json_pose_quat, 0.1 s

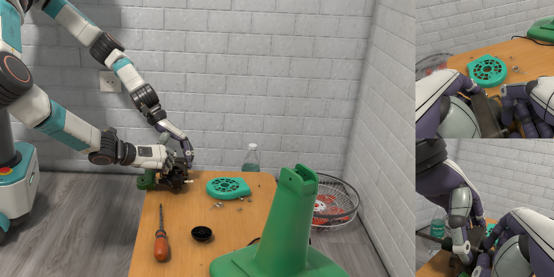R 568 -320 329, 42 43 -80, 91 -18 37, 0, tips 18 36 104, 19 60 104, 6 36 87, -9 32 78, -18 32 71. L 597 -304 331, -14 -45 -88, -98 16 7, 73, tips 13 -8 123, 21 -97 121, 4 -95 123, -12 -94 120, -28 -91 104. Camera 435 -1469 951, 20 89 -41, 98 -20 4
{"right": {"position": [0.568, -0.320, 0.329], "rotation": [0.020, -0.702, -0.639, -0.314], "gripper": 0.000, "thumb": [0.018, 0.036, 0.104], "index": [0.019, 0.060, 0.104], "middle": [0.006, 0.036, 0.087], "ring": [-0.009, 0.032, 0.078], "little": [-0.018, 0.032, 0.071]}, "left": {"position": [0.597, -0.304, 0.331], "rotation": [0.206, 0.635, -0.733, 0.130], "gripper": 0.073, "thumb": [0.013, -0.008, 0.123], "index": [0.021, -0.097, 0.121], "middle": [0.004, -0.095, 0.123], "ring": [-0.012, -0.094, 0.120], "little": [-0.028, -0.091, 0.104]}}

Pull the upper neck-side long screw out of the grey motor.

{"right": {"position": [0.568, -0.319, 0.327], "thumb": [0.018, 0.036, 0.103], "ring": [-0.008, 0.031, 0.078], "little": [-0.018, 0.032, 0.070]}, "left": {"position": [0.597, -0.305, 0.330], "gripper": 0.058, "thumb": [0.017, -0.053, 0.108], "index": [0.021, -0.072, 0.123], "middle": [0.005, -0.076, 0.122], "ring": [-0.013, -0.089, 0.121]}}
